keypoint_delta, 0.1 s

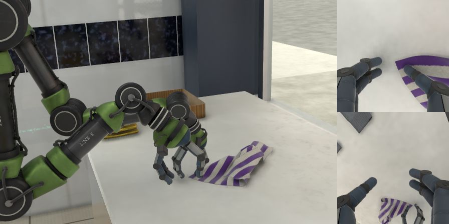R 14 475 969, 23 97 8, -95 20 24, 60, tips 0 -39 146, 12 38 146, -12 38 146. L 36 621 1284, -17 98 -6, 92 18 35, 40, tips 0 29 145, 12 -28 146, -12 -28 146. Base. Camera 644, -2 30 95, 100 5 0

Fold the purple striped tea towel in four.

R496498503505499499497501501t500500500i500500500m500500500 L496504503501501501493498498t500503501i500500500m500500500 B481528501
